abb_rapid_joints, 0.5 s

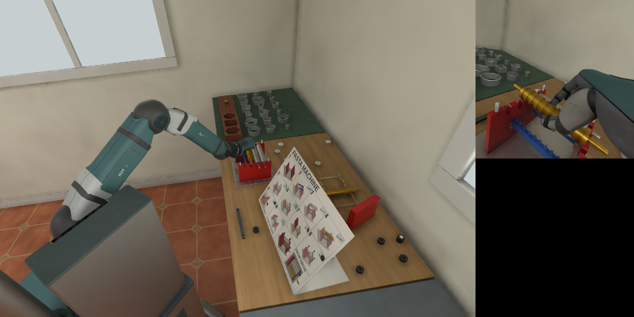R joints 97 52 92 -26 30, 7 -725 136, 25 -49 -83, -49 -80 33, 12, tips 15 29 124, 15 66 125, 7 45 62. Torso joints 727. Base. Camera -556 83 865, 48 -62 -62, -82 -57 -8
MoveAbsJ [96.5,52.0,91.8,-26.0,29.9], vmax, fine, tool0;
g_MoveTo 11.7;
Set_thumb [15.4,28.7,124.0];
Set_index [15.5,65.5,125.1];
Set_middle [6.6,45.1,62.2];
Set_torso [726.8];
Set_base [0.0,0.0,0.0];

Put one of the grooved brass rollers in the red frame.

MoveAbsJ [96.5,52.5,91.4,-24.8,29.2], vmax, fine, tool0;
g_MoveTo 0.1;
Set_thumb [18.6,47.6,117.9];
Set_index [18.2,46.9,119.1];
Set_middle [6.6,45.2,62.1];
Set_base [0.4,0.0,0.0];
